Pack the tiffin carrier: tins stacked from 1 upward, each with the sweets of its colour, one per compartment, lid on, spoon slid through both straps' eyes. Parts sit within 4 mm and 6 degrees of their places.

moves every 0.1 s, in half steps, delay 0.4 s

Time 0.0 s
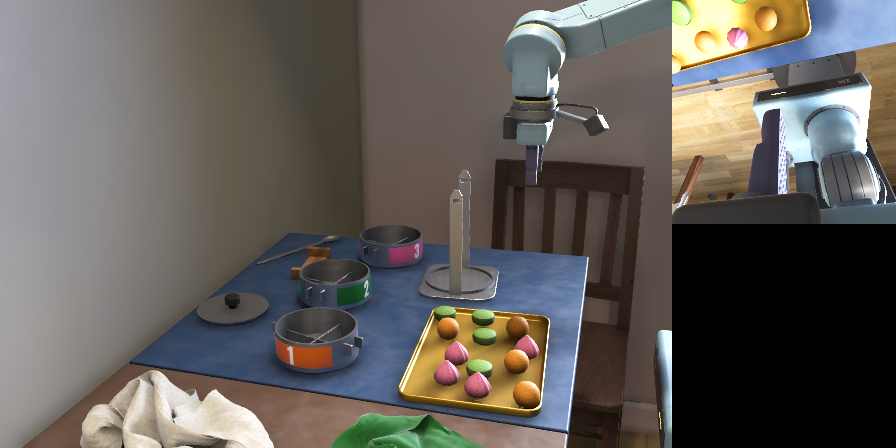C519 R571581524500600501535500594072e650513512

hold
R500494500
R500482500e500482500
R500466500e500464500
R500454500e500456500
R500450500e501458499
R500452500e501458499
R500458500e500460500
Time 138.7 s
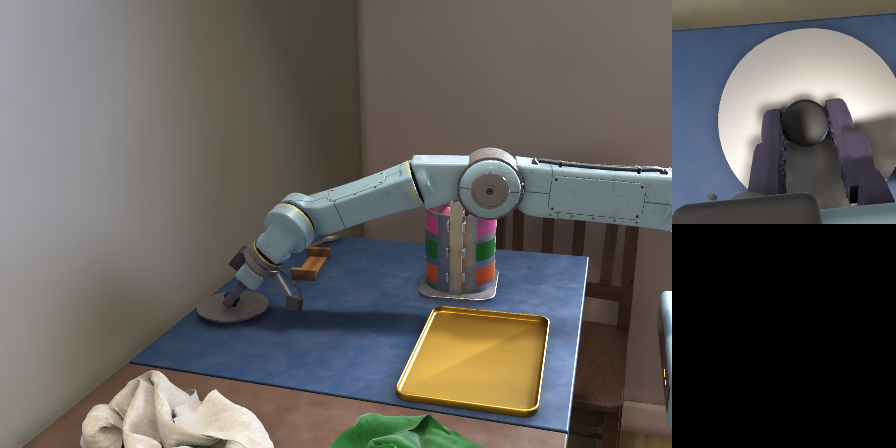C519 R445638553435575514520499598026e556583530

R579448542500492500500
R588444542500492500500
R588446536500490500500
R591446533500490500500
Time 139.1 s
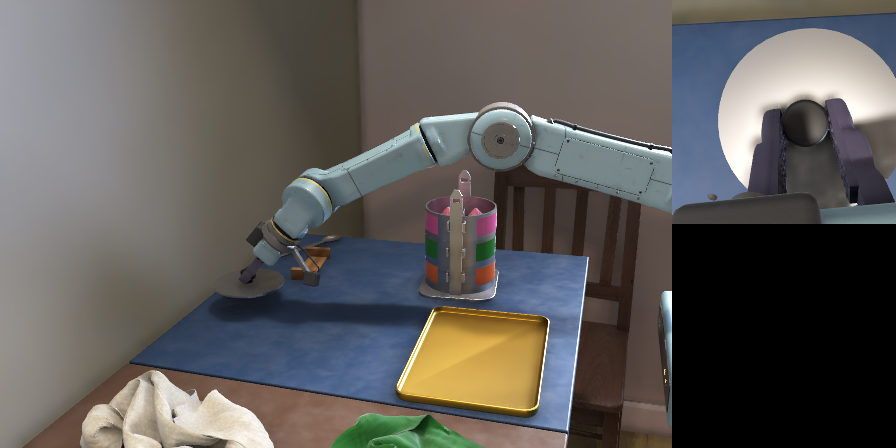C519 R454628559435575512516499599026e561565535

R594444533499490499500
R594446528499490499500
R593448525500490500500
R595448521500492500500
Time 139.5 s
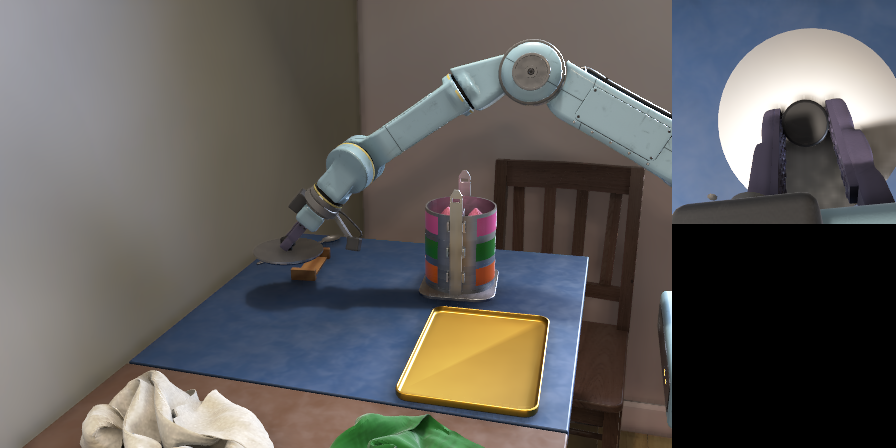C519 R474617567434575508510499600026e576543547

R596450519499492499500
R599450516499490499500
R598452512500490500500
R599452508500490500500
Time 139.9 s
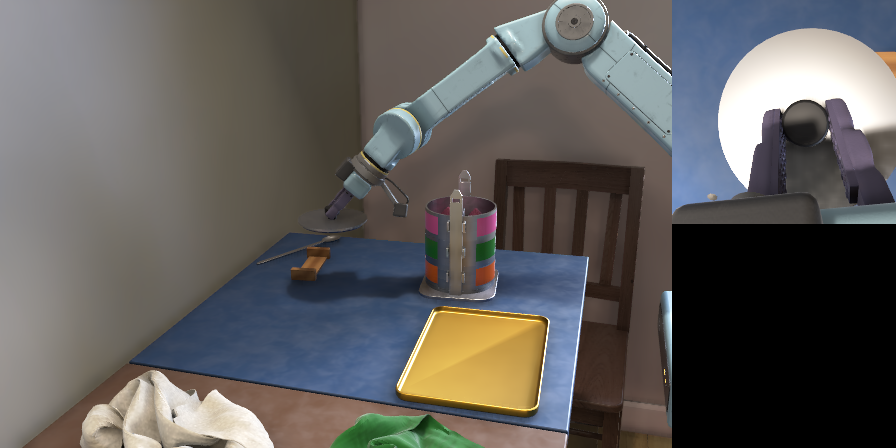C519 R492606572434575504504498600026e595527557

R600454504499490499500
R598460501499492499500
R596464497500492500500e595470490
R596468491499490501500e589470475
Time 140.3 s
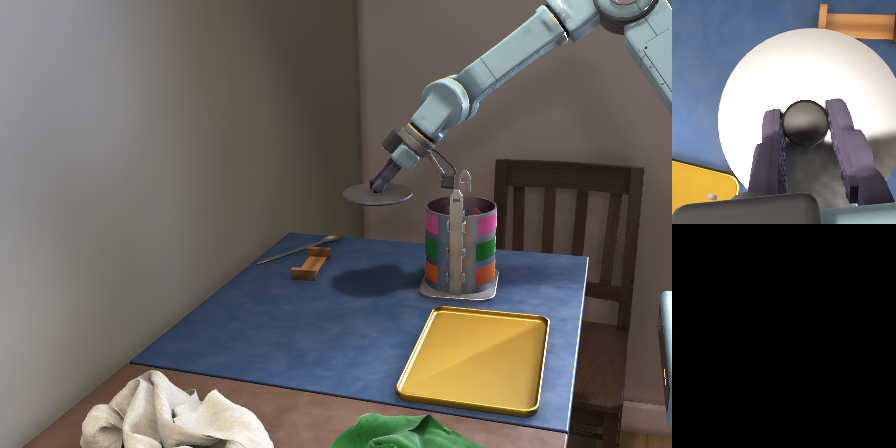C519 R517594576434575499496498600026e616516563

R590478488497492500500e579474471
R571494488499494499500e559486483
R542510491500494500500e535498501
R520512497
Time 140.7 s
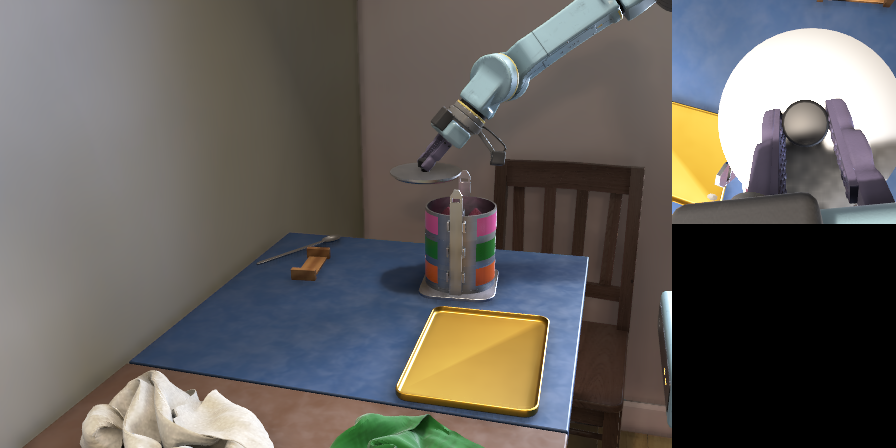C519 R538586575434575495490498599026e639509562

hold
hold
hold
hold
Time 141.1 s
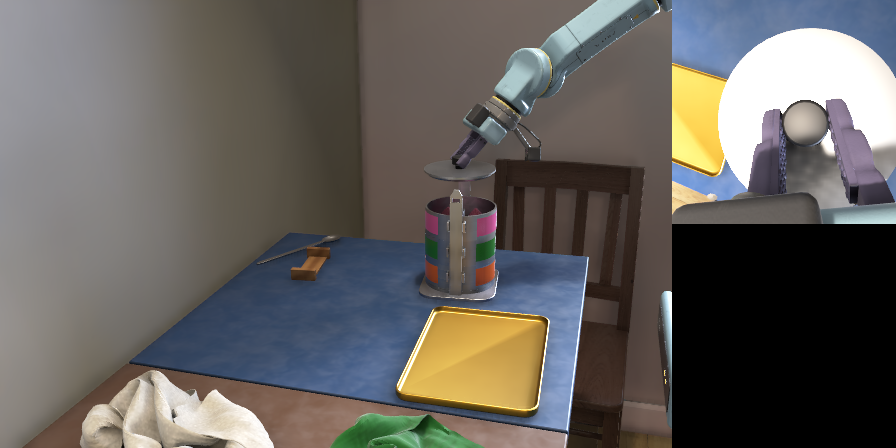C519 R552586572435576492485498599026e652505558

hold
R500512500
R499528499
R499542499
R500548500
R500548500
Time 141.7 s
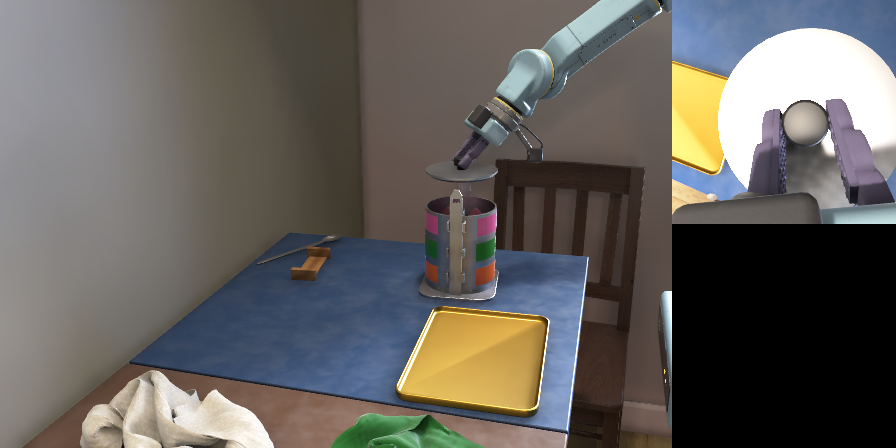C519 R552586572435575491485498599026e652505559

R501542499
R501532499
R501522501
R500514500
